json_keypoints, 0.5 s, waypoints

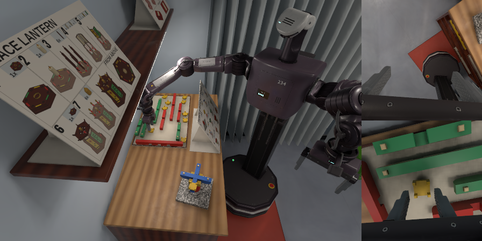R 484 -585 859, 0 0 -100, -84 -54 0, 44. L 458 306 1233, 0 1 -100, 0 -100 -1, 110. Base. Camera 981 235 1806, -50 -52 -69, -70 71 -3
{"right": {"points": [483.7, -585.2, 979.1, 510.9, -567.8, 859.1, 456.6, -602.5, 859.1]}, "left": {"points": [457.8, 304.9, 1353.5, 458.3, 240.7, 1233.0, 458.1, 370.7, 1233.9]}, "base": [0.0, 0.0, 0.000]}

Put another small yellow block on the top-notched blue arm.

{"right": {"points": [483.6, -585.9, 946.1, 494.2, -579.0, 826.1, 473.5, -592.2, 826.0]}, "left": {"points": [457.7, 304.9, 1353.5, 458.3, 240.6, 1233.2, 458.1, 370.6, 1233.9]}, "base": [0.0, -0.1, 0.000]}
